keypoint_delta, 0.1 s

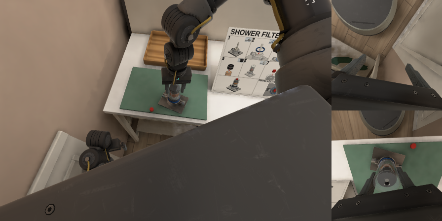R 40 519 353, 0 100 0, -100 0 -5, 57. L -280 774 133, -3 100 -5, -97 -4 -22, 110. Camera 1439, 0 90 44, 100 0 0

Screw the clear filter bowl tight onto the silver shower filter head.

R500502500492500496508499506 L500500501500500499500501499
